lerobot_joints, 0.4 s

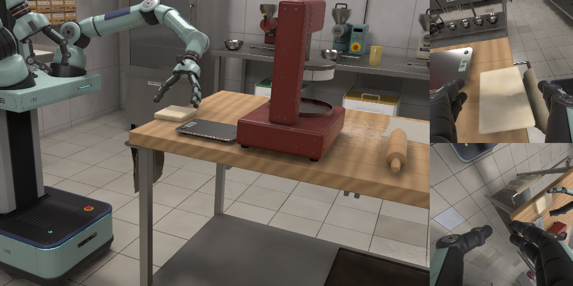R joints 16 -4 -5 118 -4 50 -100, 500 -368 1107, 40 28 -87, 46 76 46, 36, tips 0 -30 176, 15 28 178, -15 28 178. L joints 14 61 34 67 -25 62 -13, 744 11 947, 4 -68 -73, -100 3 -8, 149, tips 0 87 177, 15 -85 179, -15 -85 179. Torso joints 511. Camera 1608 -1515 1384, -39 86 -33, 90 43 5
{"right_j1.pos": 15.9, "right_j2.pos": -3.5, "right_j3.pos": -5.3, "right_j4.pos": 117.8, "right_j5.pos": -4.0, "right_j6.pos": 50.2, "right_j7.pos": -99.9, "right_grip.pos": 23, "right_thumb_x.pos": 0.0, "right_thumb_y.pos": -29.7, "right_thumb_z.pos": 176.5, "right_index_x.pos": 15.2, "right_index_y.pos": 28.4, "right_index_z.pos": 177.8, "right_middle_x.pos": -15.2, "right_middle_y.pos": 28.4, "right_middle_z.pos": 177.8, "left_j1.pos": 13.6, "left_j2.pos": 61.4, "left_j3.pos": 33.5, "left_j4.pos": 66.6, "left_j5.pos": -24.9, "left_j6.pos": 62.2, "left_j7.pos": -12.8, "left_grip.pos": 98, "left_thumb_x.pos": 0.0, "left_thumb_y.pos": 86.5, "left_thumb_z.pos": 176.7, "left_index_x.pos": 15.2, "left_index_y.pos": -84.9, "left_index_z.pos": 178.6, "left_middle_x.pos": -15.2, "left_middle_y.pos": -84.9, "left_middle_z.pos": 178.6, "t1.pos": 511.2}

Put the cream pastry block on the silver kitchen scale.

{"right_j1.pos": 16.1, "right_j2.pos": -3.9, "right_j3.pos": -5.6, "right_j4.pos": 118.1, "right_j5.pos": -3.3, "right_j6.pos": 49.8, "right_j7.pos": -100.2, "right_grip.pos": 24, "right_thumb_x.pos": 0.0, "right_thumb_y.pos": -29.6, "right_thumb_z.pos": 176.0, "right_index_x.pos": 15.2, "right_index_y.pos": 28.1, "right_index_z.pos": 177.9, "right_middle_x.pos": -15.2, "right_middle_y.pos": 28.1, "right_middle_z.pos": 177.9, "left_j1.pos": 13.8, "left_j2.pos": 62.1, "left_j3.pos": 34.0, "left_j4.pos": 66.9, "left_j5.pos": -25.4, "left_j6.pos": 61.0, "left_j7.pos": -11.9, "left_grip.pos": 98, "left_thumb_x.pos": 0.0, "left_thumb_y.pos": 86.8, "left_thumb_z.pos": 176.6, "left_index_x.pos": 15.2, "left_index_y.pos": -85.2, "left_index_z.pos": 178.5, "left_middle_x.pos": -15.2, "left_middle_y.pos": -85.2, "left_middle_z.pos": 178.5, "t1.pos": 511.1}
